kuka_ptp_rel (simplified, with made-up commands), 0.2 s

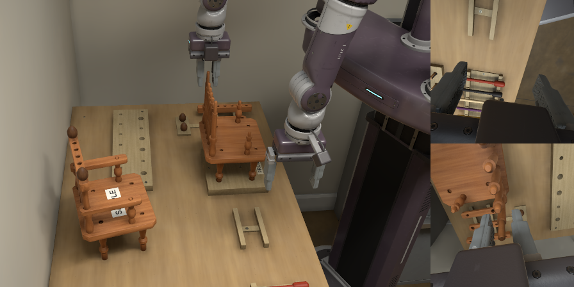R joints 17 16 34 112 0 18 -83, 351 -280 254, -1 0 -100, 91 -41 -1, 26. L joints -19 26 35 107 1 11 -96, 362 83 204, 0 0 -100, -91 42 0, 90. Torso joints 875. Base. Camera 970 667 925, -45 -65 -61, -84 53 6

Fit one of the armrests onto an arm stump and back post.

R: PTP_REL {A1 0.02, A2 -4.32, A3 -2.59, A4 1.88, A5 0.02, A6 5.02, A7 0.21}
